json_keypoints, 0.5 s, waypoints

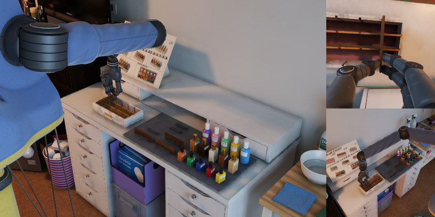R 799 158 88, 0 7 -100, 18 98 7, 0, tips 0 -11 176, 15 10 178, -15 10 177. Base. Camera -639 -1132 1136, 71 48 -51, 55 -83 -1
{"arm": {"points": [798.4, 149.6, 207.7, 796.8, 148.1, 87.3, 800.5, 167.7, 88.7], "thumb": [0.0, -10.5, 176.0], "index": [15.2, 9.5, 178.0], "middle": [-15.2, 9.8, 177.4]}, "base": [0.0, 0.0, 0.000]}

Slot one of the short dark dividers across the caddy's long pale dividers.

{"arm": {"points": [781.7, 140.4, 187.9, 795.3, 147.1, 68.4, 798.7, 166.5, 71.6], "thumb": [0.0, -3.7, 172.4], "index": [15.2, 2.2, 175.5], "middle": [-15.2, 3.5, 174.6]}, "base": [0.0, 0.4, 0.000]}
